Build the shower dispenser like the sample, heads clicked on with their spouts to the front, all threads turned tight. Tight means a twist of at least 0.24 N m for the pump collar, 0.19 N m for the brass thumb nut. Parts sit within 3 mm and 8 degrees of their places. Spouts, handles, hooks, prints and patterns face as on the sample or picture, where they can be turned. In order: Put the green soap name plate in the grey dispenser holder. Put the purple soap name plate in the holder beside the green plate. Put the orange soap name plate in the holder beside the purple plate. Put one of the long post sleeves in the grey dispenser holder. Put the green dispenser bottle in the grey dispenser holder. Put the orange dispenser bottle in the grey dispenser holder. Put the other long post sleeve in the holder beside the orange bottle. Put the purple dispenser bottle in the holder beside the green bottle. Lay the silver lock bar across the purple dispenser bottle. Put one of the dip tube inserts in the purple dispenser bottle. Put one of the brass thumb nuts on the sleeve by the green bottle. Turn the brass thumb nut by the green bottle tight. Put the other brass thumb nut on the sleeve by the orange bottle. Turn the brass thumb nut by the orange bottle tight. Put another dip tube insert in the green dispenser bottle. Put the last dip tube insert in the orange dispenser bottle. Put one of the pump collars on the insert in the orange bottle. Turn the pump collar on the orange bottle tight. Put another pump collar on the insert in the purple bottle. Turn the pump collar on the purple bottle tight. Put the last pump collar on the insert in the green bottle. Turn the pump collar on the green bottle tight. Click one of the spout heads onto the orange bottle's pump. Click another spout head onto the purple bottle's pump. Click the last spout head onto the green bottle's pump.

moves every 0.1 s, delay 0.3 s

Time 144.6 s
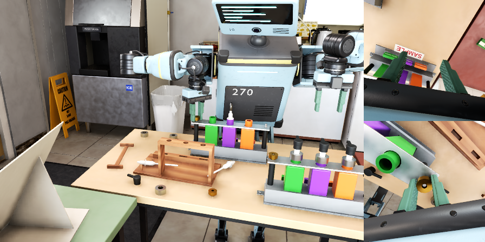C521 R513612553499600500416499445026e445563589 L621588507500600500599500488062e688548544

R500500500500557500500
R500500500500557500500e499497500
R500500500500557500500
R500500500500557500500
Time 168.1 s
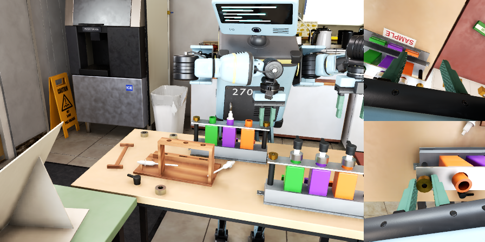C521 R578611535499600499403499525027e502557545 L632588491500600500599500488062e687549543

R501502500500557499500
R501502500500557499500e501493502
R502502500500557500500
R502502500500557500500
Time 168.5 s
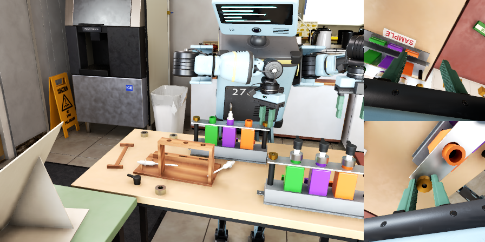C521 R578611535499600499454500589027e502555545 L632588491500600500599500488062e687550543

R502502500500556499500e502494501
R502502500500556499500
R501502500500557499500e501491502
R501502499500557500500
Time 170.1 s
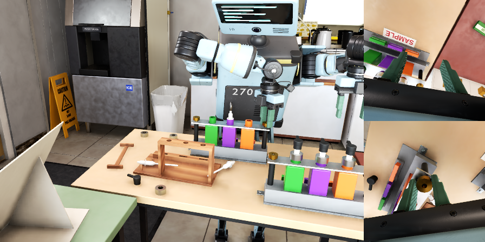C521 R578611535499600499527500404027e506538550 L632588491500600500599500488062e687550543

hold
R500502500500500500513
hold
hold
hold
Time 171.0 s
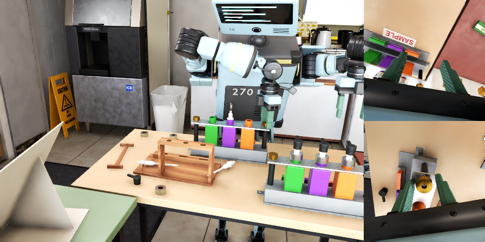C521 R578612535500600499518499402040e506537550 L632588491500600500599500488062e687549543

R500500500500445500500e497510497
R500500500500444501500
R500500500500444501500
R500500500500445500500e498511497
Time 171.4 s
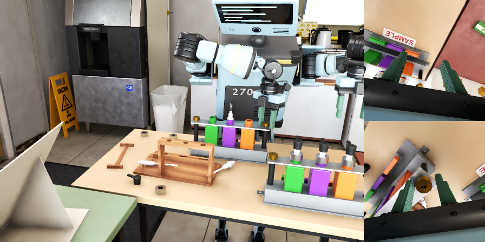C521 R578612535500600499579499438040e504542548 L632588491500600500599500488062e687550543

R500500500500444500500
R500500500500444500500e499508498
R500500500500444500500
R500500499500444500500
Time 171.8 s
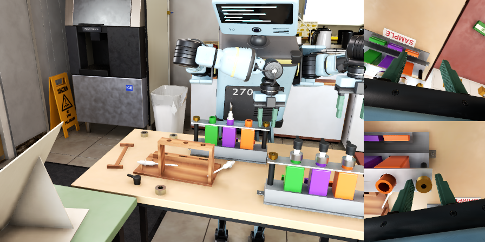C521 R578612535500600499599500516040e503547547 L632588491500600500599500488062e687549543

R500501500500445500500e499509498
R500500500500445500500
R500500500499444500500
R500500500499444500500e500507498
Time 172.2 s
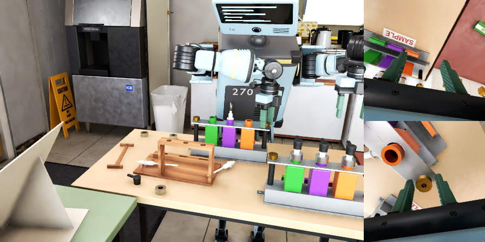C521 R578612535500600499554500584040e502551546 L632588491500600500599500488062e687549543

R500500500500444501500
R500500500500444501500e501504499
R500500500500445500500
R500500500500445500500
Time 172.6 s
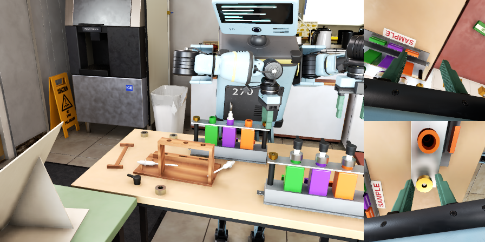C521 R578612535500600499474501597040e502555545 L632588491500600500599500488062e687549543

R500500500500444500500e500507499
R500500500500444500500
R500500500499444500500e498503500
R500501500500444500500
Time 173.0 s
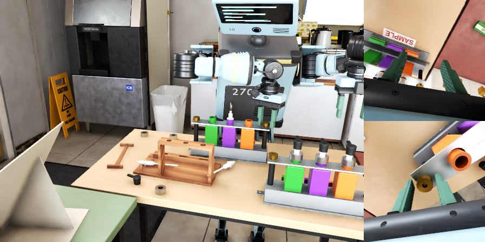C521 R578612535499600500412500547040e502558545 L632588491500600500599500488062e687550543

R500500500500444500500
R500500500500445500500e500506499
R500500500500445500500
R500500500500444500500e499502500
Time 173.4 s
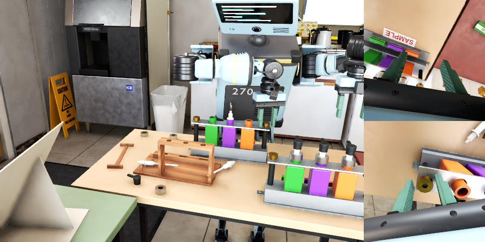C521 R578612535499600499406499466040e502560544 L632588491500600500599500488062e687549543

R500499500500456500500 L499498500500500500500
R500501500500479500500
R500501500
hold
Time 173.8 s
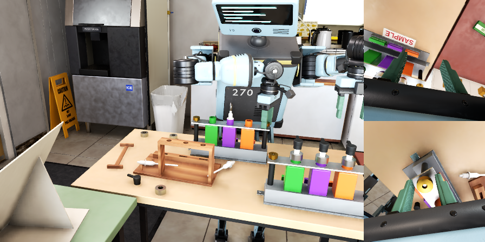C521 R578611535499600499460499408040e502561544 L632588491500600500599500488062e687549543

R500500500500500500500
R500500500
hold
R500500500500500500483
hold
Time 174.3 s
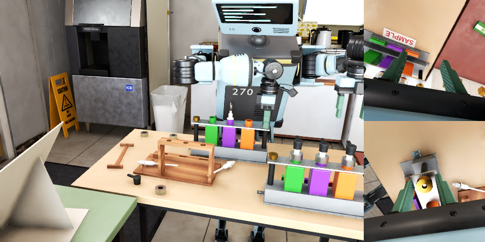C521 R578612535499600499470499405040e502562544 L632588491500600501599500488062e686549543

hold
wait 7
R500500500500523500500
R500500500500546500500
R500500500500555500500e499493501
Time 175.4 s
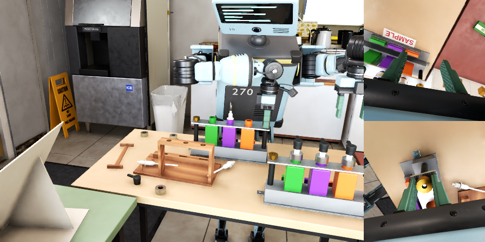C521 R578612535499600499470499405027e502562544 L632588491500600501599500488062e686549543

R500500500500556500500
R500500500500556500500
R500500501500556500500e501496500
R501500501500556500500
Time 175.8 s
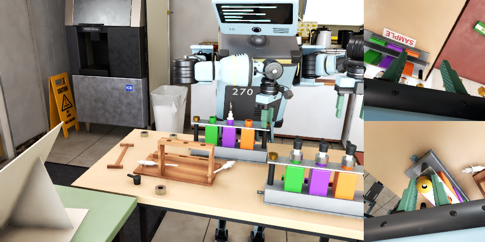C521 R578612535499600499419499442027e502560544 L632588491500600500599500488062e686549543

R501500501500556500500e500493501
R501500501500555499500
R501500501500556500500
R501500501500556500500e501492501 L501502500
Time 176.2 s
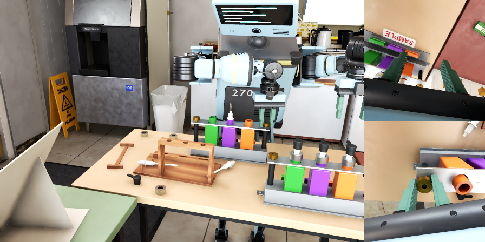C521 R578612535499600499402499521027e502558545 L632589491500600501599500488062e686550543

R501500500500556499500
R502500500500556499500
R502500500500556499500e501493501
R502500500500555499500
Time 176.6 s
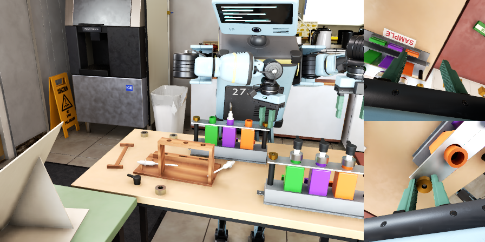C521 R578612535499600499450501586027e502555545 L632588491500600501599500488062e686549543

R502500500500556499500e501491502
R502500500500556499500
R502500499500556499500
R502500499500555499500e502490502
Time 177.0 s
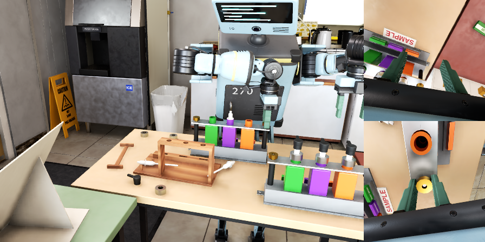C521 R578612535499600499530501595027e503552546 L632588491500600500599500488062e686549543

R502500499500556500500
R501500499500556500500
R501500499499556499500e502489503
R501500499499556500500
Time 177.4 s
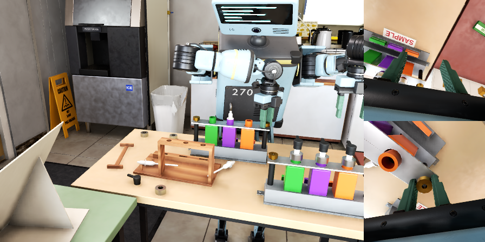C521 R578612535499600499590501543027e503548546 L632588491500600500599500488062e686549543

R501500499500556500500
R501500499500556500500e503489503
R501500499500556500500
R500500499500556500500e504487504
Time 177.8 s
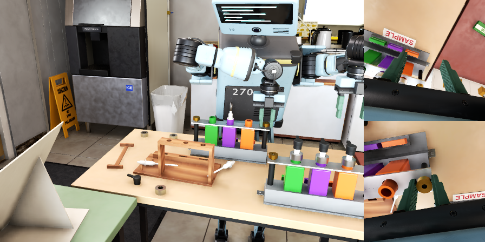C521 R578612535499600499592500461027e504544548 L632588491500600501599500488062e686550543

R500500499500552500500
R500500499500532500500
R500500500500512500500
hold
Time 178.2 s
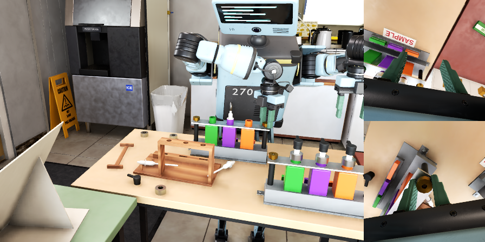C521 R578612535499600499534500406027e505539549 L632588491500600500599500488062e686549543

hold
R500500500500499500514
hold
hold
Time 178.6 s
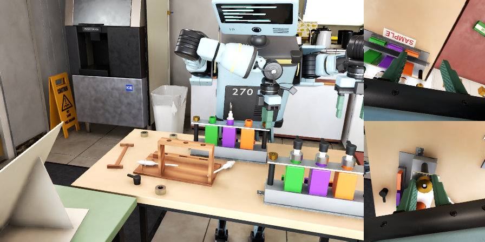C521 R578612535500600499515500401027e506538549 L632588491500600501599500488062e686549543

hold
R500500500500497500500
R500500500500477500500
R500500500500456500500e498509497
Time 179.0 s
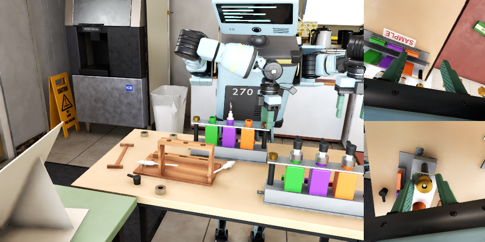C521 R578612535500600499516499401041e506538549 L632588491500600501599500488062e686549543

R500500499499446500500
R500500500499444500500e497510497
R500500500500444500500
R500500500500444500500
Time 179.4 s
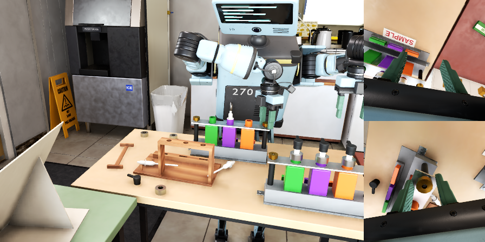C521 R578612535499600499556500417041e504542548 L632588491500600501599500488062e686550543

R500501500500444500500e499511497
R500501500500444501500
R500500500500444501500e500507498
R500500500500445500500
